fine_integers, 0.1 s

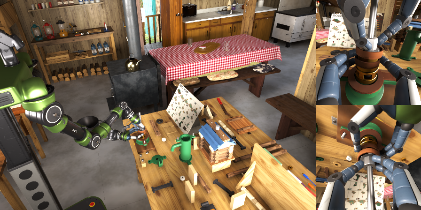R 651 -5 154, 38 9 -92, -25 97 0, 20, tips 0 -18 144, 12 16 145, -12 22 147. L 650 1 109, 96 -27 0, -27 -96 1, 50, tips 0 33 145, 12 -33 146, -12 -35 147. Base. Camera 77 -1214 1190, 44 72 -54, 83 -56 -7
65109,-517,15445,-3418,27213,645,1991,0,-1788,14382,1152,1648,14518,-1152,2178,14656,64952,72,10914,20737,-2714,20732,5002,0,3331,14512,1152,-3269,14624,-1151,-3493,14667,0,0,0

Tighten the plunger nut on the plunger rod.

65180,-554,15452,-3367,27213,597,497,0,-394,13832,1152,697,14167,-1151,529,14105,64900,59,10943,20759,-2773,20763,3461,0,1694,14160,1151,-1998,14340,-1151,-1898,14365,0,6,1
